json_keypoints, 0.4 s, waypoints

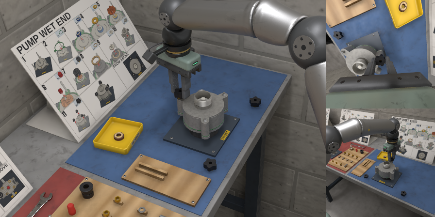R 571 -245 978, 0 1 -100, 97 -25 0, 28. Camera 71 607 1714, 43 -65 -62, -87 -49 -8
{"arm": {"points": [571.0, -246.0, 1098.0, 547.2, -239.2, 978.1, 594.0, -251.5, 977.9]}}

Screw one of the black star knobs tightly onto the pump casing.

{"arm": {"points": [571.0, -246.4, 1097.9, 566.4, -236.8, 978.0, 576.0, -254.7, 977.9]}}
